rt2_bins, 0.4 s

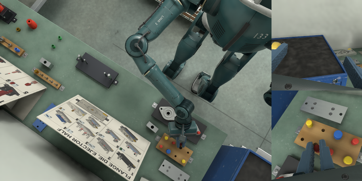R 556 76 871, 54 41 -74, 59 -80 -1, 12. L 345 421 1116, 99 -13 -7, -15 -96 -25, 110. Base. Camera 620 -114 1902, -15 -10 -98, -55 84 0

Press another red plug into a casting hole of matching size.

0 65 109 125 127 128 136 255 128 128 128 128 128 128 0 128 128 128
